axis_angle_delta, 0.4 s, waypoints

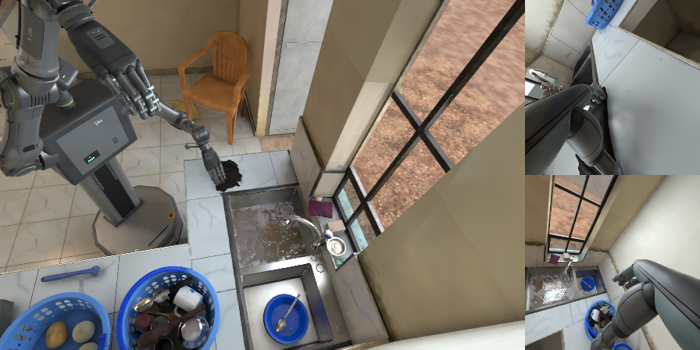R 591 -20 1658, 0 0 -100, 100 0 0, 114, tips 18 -13 147, 25 124 148, 5 125 149, -15 125 145, -33 123 122. L 461 369 800, 20 22 -96, -77 64 -1, 114, tips 8 32 133, 21 -146 132, 4 -144 135, -15 -143 133, -34 -139 110. Camera 1111 -315 2103, -26 52 -81, 83 55 8

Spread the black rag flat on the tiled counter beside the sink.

right position: 0.1 0.1 0.0
left position: -1.3 -1.3 -0.7; rotation: -0.51 0.10 0.85 1.1; thumb: 1.0 0.2 -0.1; index: 0.4 0.0 0.1; middle: 0.0 -0.2 0.0; ring: 0.0 0.0 0.0; little: 0.0 0.0 0.0
